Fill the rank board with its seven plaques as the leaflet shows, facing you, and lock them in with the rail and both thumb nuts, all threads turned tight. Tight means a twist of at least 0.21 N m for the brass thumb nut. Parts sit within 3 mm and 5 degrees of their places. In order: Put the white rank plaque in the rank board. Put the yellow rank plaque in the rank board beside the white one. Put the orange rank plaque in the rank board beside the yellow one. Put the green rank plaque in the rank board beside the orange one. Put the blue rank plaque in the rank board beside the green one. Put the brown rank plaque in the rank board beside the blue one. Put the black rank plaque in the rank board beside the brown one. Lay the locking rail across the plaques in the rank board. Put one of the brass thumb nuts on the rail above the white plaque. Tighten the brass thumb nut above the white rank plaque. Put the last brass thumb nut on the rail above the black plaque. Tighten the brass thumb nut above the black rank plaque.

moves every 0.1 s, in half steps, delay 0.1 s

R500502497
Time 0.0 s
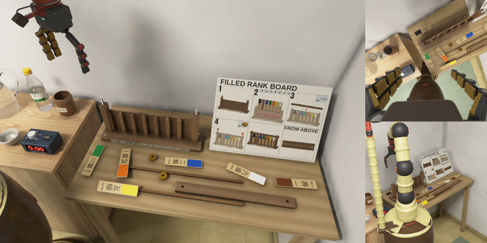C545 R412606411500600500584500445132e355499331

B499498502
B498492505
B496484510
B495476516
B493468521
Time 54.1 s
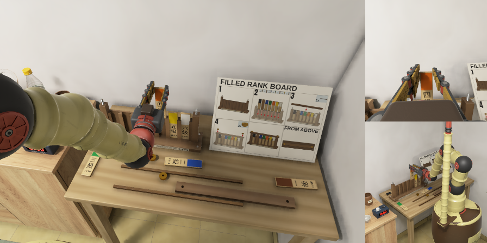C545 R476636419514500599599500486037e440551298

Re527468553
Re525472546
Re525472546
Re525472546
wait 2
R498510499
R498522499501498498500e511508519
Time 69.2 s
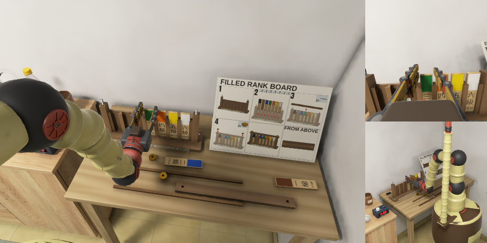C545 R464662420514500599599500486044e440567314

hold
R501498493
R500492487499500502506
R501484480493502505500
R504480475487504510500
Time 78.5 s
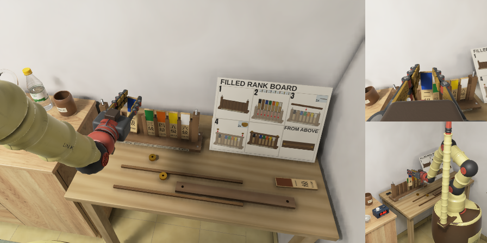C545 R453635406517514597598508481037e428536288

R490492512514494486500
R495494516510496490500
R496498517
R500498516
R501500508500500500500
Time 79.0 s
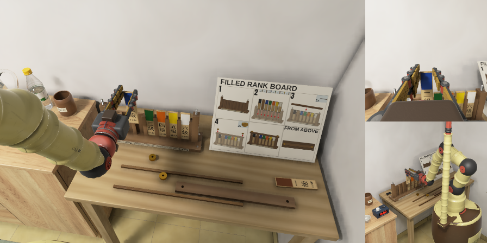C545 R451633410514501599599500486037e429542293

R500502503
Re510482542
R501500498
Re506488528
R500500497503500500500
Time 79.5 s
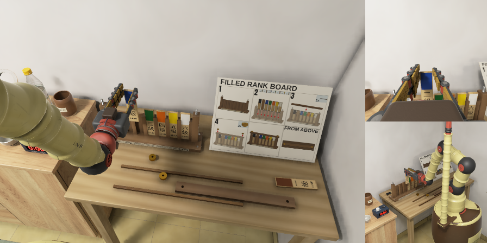C545 R451633411514501599599500486037e430541296

hold
hold
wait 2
R503500497
hold
hold
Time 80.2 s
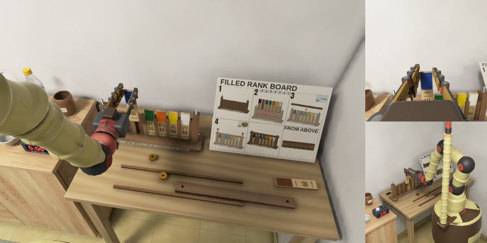C545 R451633411514500599599500486037e430541297

hold
R502502507
R503502515
R505500529
R504500539e503502528
R503502538e503504528
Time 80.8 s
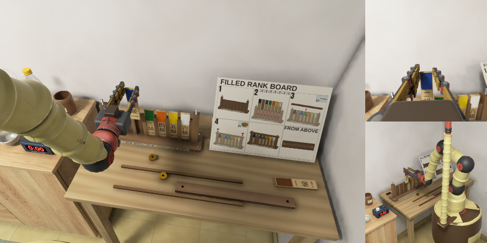C545 R451633415514500599599500486037e430542299

R503504528e505506519
R503506515e503506513
R502508507
R500510503
R500512500
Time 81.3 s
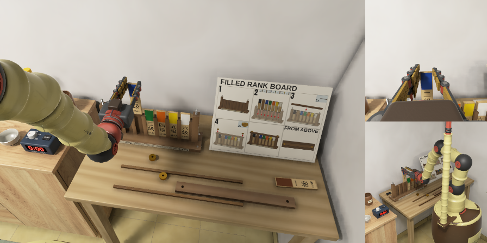C545 R452634422514500599599500486037e431543305

R501510498
R503508497
hold
hold
hold
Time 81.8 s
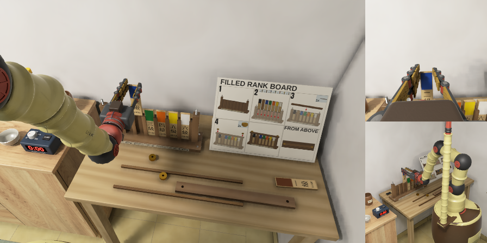C545 R452636422514500599599500486037e432545306

R500510497
R500522497
R500542497
R500562497e509538543
R500580497e515548561
R501586498
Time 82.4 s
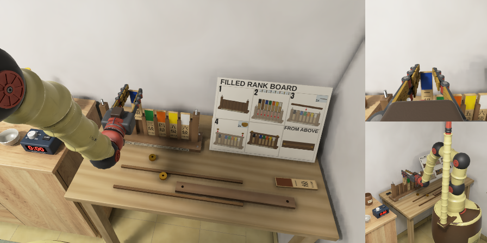C545 R452644422514500599599500486037e433550312

R501576498
R501558496
R501534496
R501518496498500499510
R501506498498500499507
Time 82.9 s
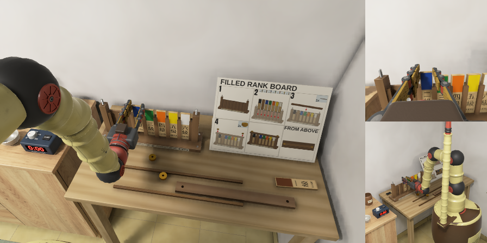C545 R452661422513500599599500487037e435563322

hold
hold
R500502497
hold
hold
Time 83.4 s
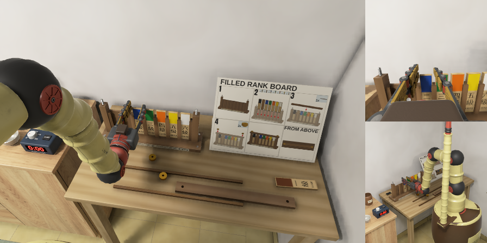C545 R452662422513500599599500487044e435563322

hold
hold
R499494492
R500486484500500500506
R504474475495502493500
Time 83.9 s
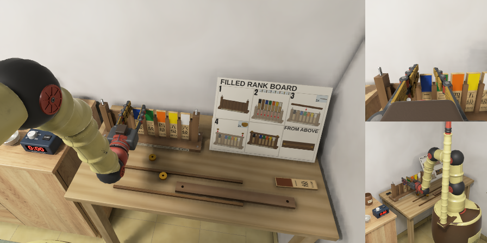C545 R452662422513500599599500487044e435563322

R508466471490502487500
R515468471482504481500
R524476476476504476500
R532482482474504472500
R538488482474506472500
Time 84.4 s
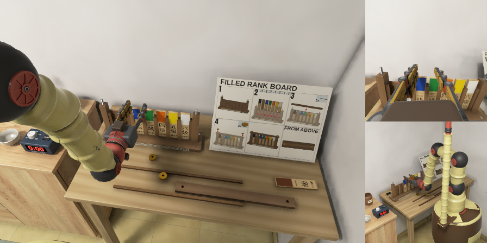C545 R455654415516510598598485485050e435550313

R542492483473506473500
R546494481472504475500
R553496481470504473500
R559500481469504475500
R565504480469504478500
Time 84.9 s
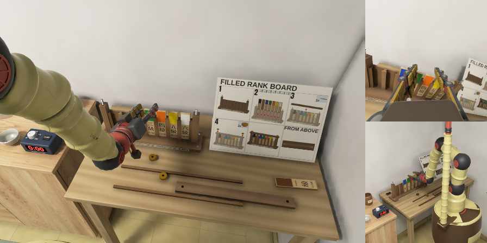C545 R467652411525529592590457489050e435538305

R568506480469502478500
R573508479469502478500
R579510479466502478500
R584514478465500480500
R587516478465500482500
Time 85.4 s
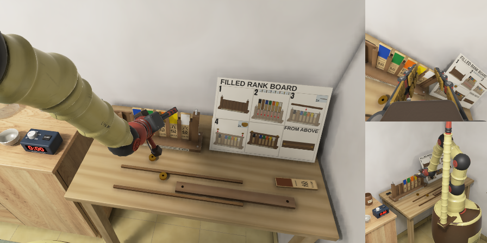C545 R485654406534548581578438503050e439532302

R590520475464498484500
R593520474464496487500
R597524472463494488500
R601526471463492488500
R600526468463490491500
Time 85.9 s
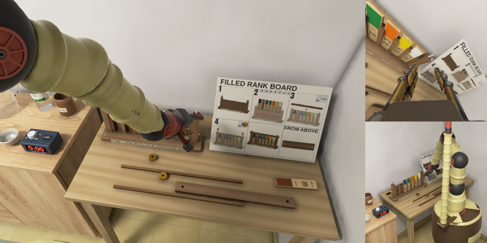C545 R509659400540566563569433528050e448530303

R600528468465490492500
R600528468464488494500
R599530467466486498500
R601530463467484499500
R601534461468480502500
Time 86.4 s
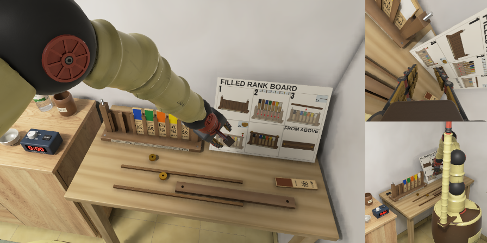C545 R535666393538582543560443556050e462534309

R597532462468478502500
R590532465469478503500
R583534467471476507500
R578534467472474509500
R571532470475474508500
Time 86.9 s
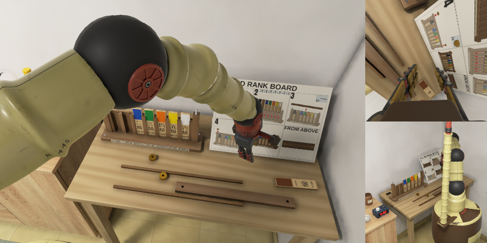C545 R560675383527593525548465581050e481545313

R562530470477472510500
R555528473478470511500
R550528476480470512500
R542530480483470515500
R536530480485470516500
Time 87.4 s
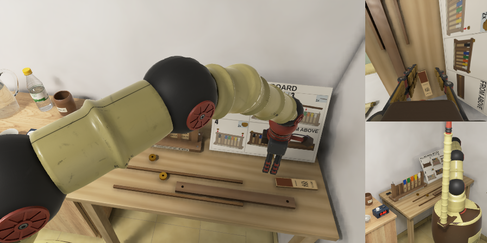C545 R577683376512599509527488596050e497561317

R529534483487476513500
R521536486492482509500
R512530492496490505500
R507520495
hold
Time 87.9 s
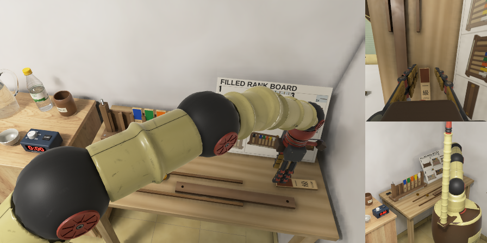C545 R585692373499600500508500600050e507577320

hold
R498500499
hold
hold
R497500497500498500500
R498504496
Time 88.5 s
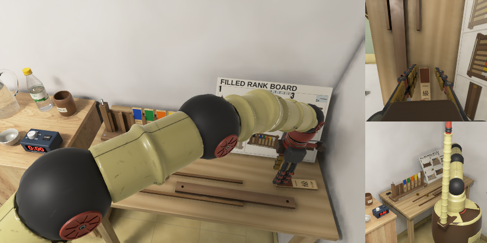C545 R585693372500600500508500600050e507578320

R498510496
R498520493
R499530492
R499534492
R498530493
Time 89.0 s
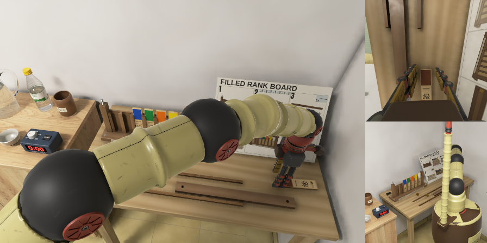C545 R585698371500600500507500600050e508580320

R498522496500500500476
R497514497
R498508499
hold
Re496508499
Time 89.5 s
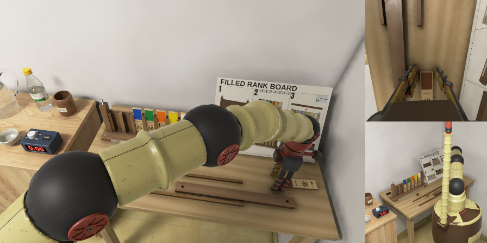C545 R585702371500600500507500600046e509584320

hold
hold
hold
hold
R496494499501502498500
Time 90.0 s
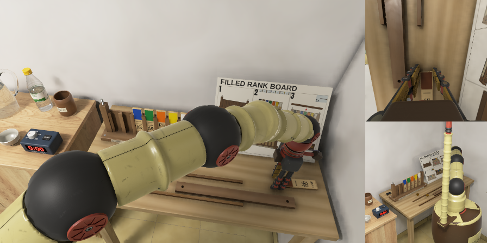C545 R585702371500600500507500600037e508584320

R493484499503504497500
R486472504505510494500
R479466507509518489500
R471466510511526486500
R464468512515530484500
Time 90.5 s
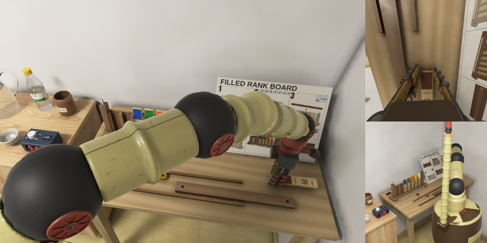C545 R582697372506600505517494598037e505576319

R455470515517532485500
R448468517520530485500
R440464521521530486500
R431464522523528488500
R424462524523526490500
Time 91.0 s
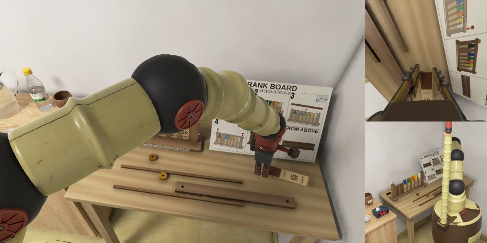C545 R569688377523596518541474587037e491557315

R417460523526526493500
R410458525529526493500
R405458526531522494500
R402458526531520497500
R403458525530518498500
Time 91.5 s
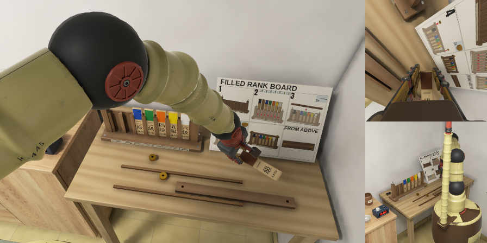C545 R546677384536586535556450566037e473542311

R421468521524514499500
R442478515517508501500
R456484513515504504500
R458482510514504501500
R457482509514504501500
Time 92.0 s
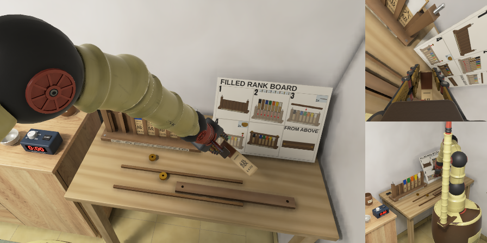C545 R530669389540579547562439549037e456539303

R457486509514504501500
R457484509514504501500
R457484509513504503500
R457484509513504503500
R457484509515504504500
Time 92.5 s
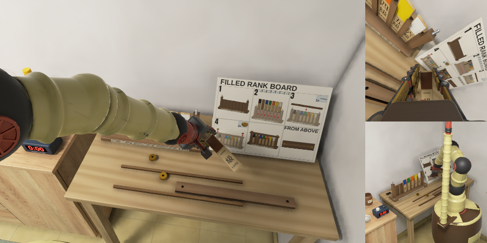C545 R518665391541573554565435539037e444545292

R436476513522504505500
R411464518531504507500
R396460521537504512500
R390460525537504514500
R393462522536502516500
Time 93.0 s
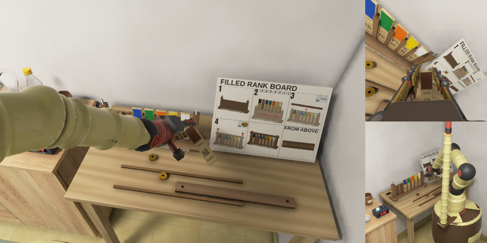C545 R498657395540560569571432518037e434544283

R397462520536500519500
R403462519535500520500
R407464517535498520500
R412466517534496522500
R416470515532496524500
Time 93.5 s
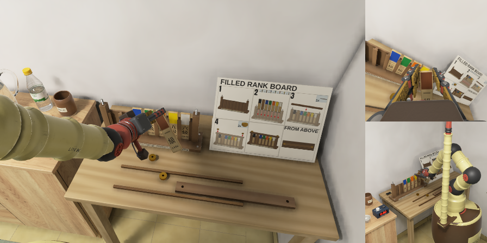C545 R472647400532542585582443497037e427541276

R423472515531496525500
R429474512531496525500
R435474514533496526500
R439476512530496527500
R446480513529494528500
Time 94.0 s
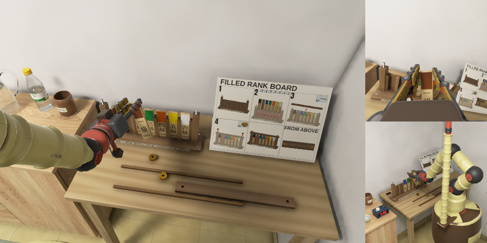C545 R453639404523523595593466486037e424541276

R454482512527494527500
R463486511526496526500
R468488511524496524500
R476490511522496520500
R483492512517498517500
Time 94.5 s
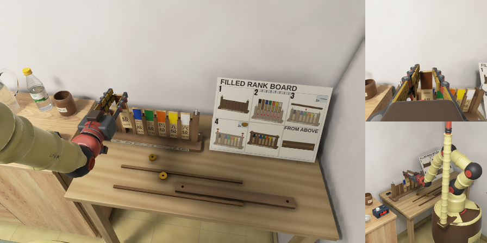C545 R442634408515505599599492485037e424543283

R487494516511498512500
R491496518
R495500516502498501500
R498500512
R501502506
